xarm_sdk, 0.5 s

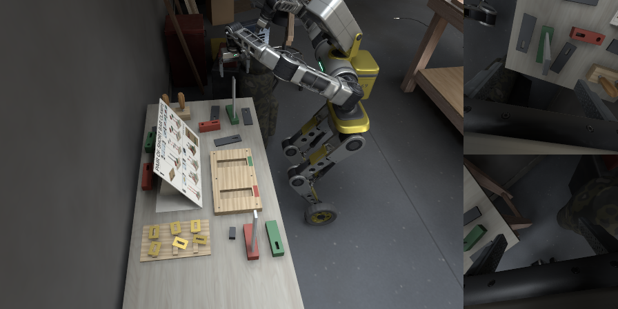R 385 -358 301, 40 -14 -91, -34 -94 0, 110. L 507 -22 296, -2 -7 -100, 98 18 -3, 110. Base. Camera 558 1242 1102, -2 -68 -74, -100 3 -1
right.set_servo_cartesian([384.8, -358.3, 301.1, 180.0, -24.9, -20.0])
right.set_gripper_position(850)
left.set_servo_cartesian([507.3, -22.5, 296.0, -178.1, 3.9, 100.7])
left.set_gripper_position(850)
base.move(0.0, 0.0, 0.0)

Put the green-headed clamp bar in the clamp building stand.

right.set_servo_cartesian([384.9, -358.3, 301.0, 180.0, -24.9, -20.0])
left.set_servo_cartesian([511.4, -16.5, 294.0, -180.2, 0.1, 102.4])
